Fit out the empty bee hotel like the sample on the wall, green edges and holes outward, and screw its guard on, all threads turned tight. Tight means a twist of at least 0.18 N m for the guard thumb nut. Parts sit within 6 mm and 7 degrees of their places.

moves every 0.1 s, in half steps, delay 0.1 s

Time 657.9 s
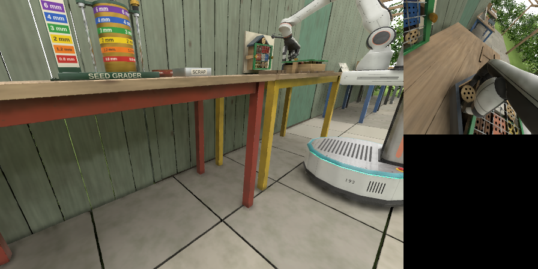C520 R690481645498600498582503556034t521528677i521605678m509562605r486557594l470555585e740379561

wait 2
Rt500507499
hold
Rt500507499
Rt500506499i501493499r500500499
Rt501516497i503481497m500500496r500500496l501501497
Rt502527493i504470493l501501496
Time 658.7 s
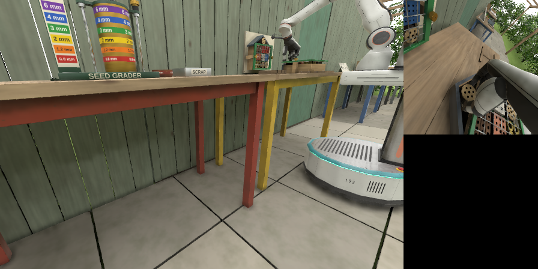C520 R690482645499600499583502556031t521531677i521605678m509562605r486557594l470555585e740379561

Rt503530492i504469492m500500495r500500496
R501496498m500500495r500500496l501501496
R503494500r500500496
R502492501m500500496r500500496l501501497
R503492502m500500496r500501496l500501497
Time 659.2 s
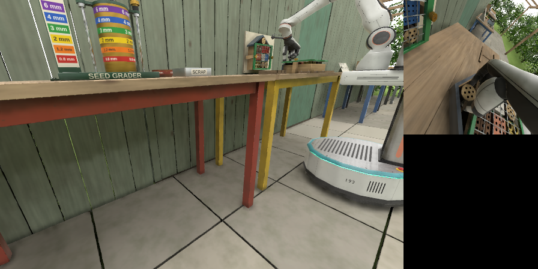C520 R690482645499600499583501556029t521533676i522604678m509562597r486557587l470557578e740379561

R506496502
R510498503500502500500m500500496r499501496l500501497
R511498505500504500500m500500496r499501496l500501497
R508500506
R504504501m500502498r500502498l500501498
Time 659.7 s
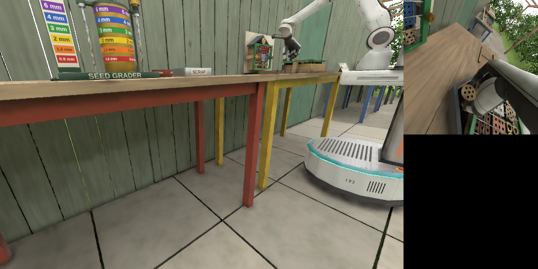C520 R692481646499600499584501555029t521533676i522604678m509562591r486558581l469559574e740379561

R504504498
hold
Rm500501499r499502499
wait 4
R501498498
hold
hold
hold
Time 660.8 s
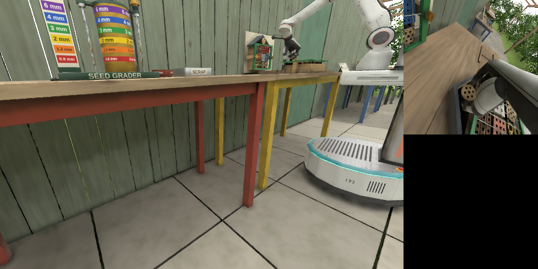C520 R692482646500600499584501555030t521533676i522604678m509564589r485561579l469560572e740379561

Rt501515497i501484497
Rt501500500i500499500
Rt500499500i500501500
R501498498t500499500i500502500
Rt500499500
Rt500498500i501502500
Rt500496500i501503500
Rt500497500
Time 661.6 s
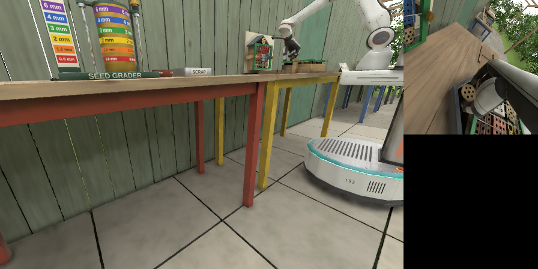C520 R692482646500600499584501555035t522530677i522607678m509564589r485561579l469560572e740379561

Rt500496500i499500500m500498506r500498505l501497503
Rm500497510l500498504
R503486500m500497511r501497510l500497508
R503468500m500500509l500499505
R501450498m500501506r500500505
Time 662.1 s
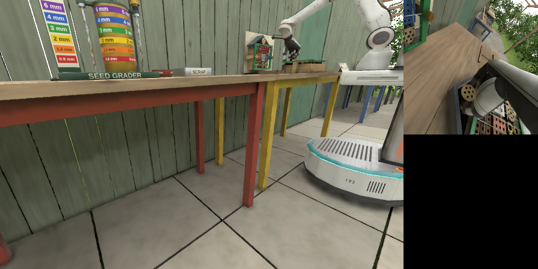C520 R692481646500600499584501555038t522525677i521608678m509561598r486558585l469557577e740379561

R500438497m500501504r500500503l501500502
R491428491500498500500r500500503l501500502
R480418483500494500500r500500503l501500502
R466414471500490500500m500500501r500500502l500500502
R452422461500488500500l500500502
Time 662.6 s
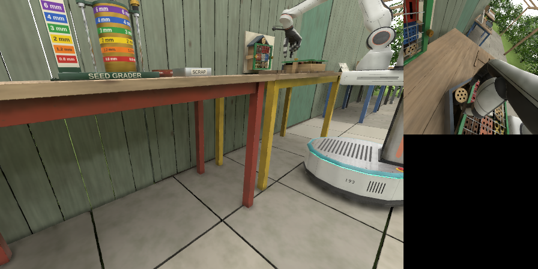C520 R689464644499600499582501557039t522525677i521608678m509562605r486558593l469556582e743376558

R440440453500486500500
R430452446500482500500l501499501
R427464441500480500500l501499501
R425474440500480500500
R421482439500480500500
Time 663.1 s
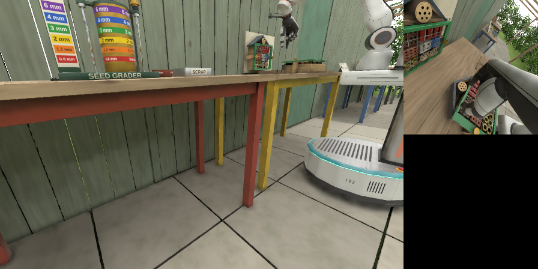C520 R673448632500600500573500568039t522525677i521608678m509562605r486558594l470556584e741376552

R421488439500478500500
R422492440499478502500
R427496444499480502500
R439498452499484502500
R453500462500488503500
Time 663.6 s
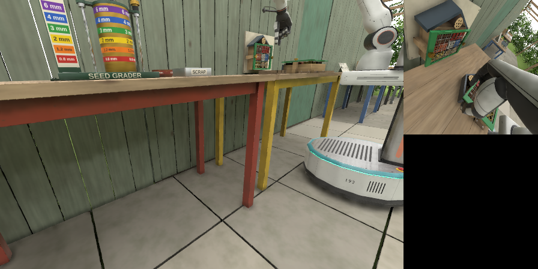C520 R651445616501600500559499581039t522525677i521608678m509562605r486558594l470555584e732379549

R473498479500492503500
R490498490
hold
R504498501
hold
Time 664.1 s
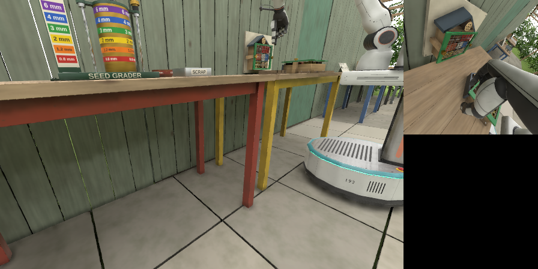C520 R644445610500600501554499584039t522525677i521608678m509562605r486558594l470555584e729381547

hold
hold
R504498501
hold
hold
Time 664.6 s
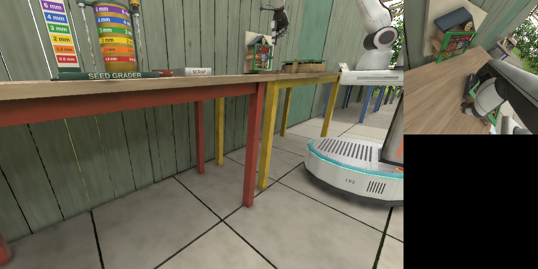C520 R644445610500600500554500584039t522525677i521608678m509562605r486558594l470555584e729380547

hold
hold
hold
hold
hold
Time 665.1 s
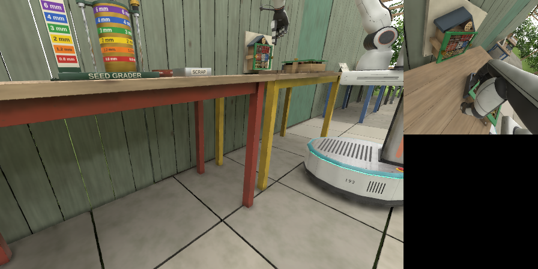C520 R644445610500600500554500584039t522525677i521608678m509562605r486558594l470555584e729380547

done
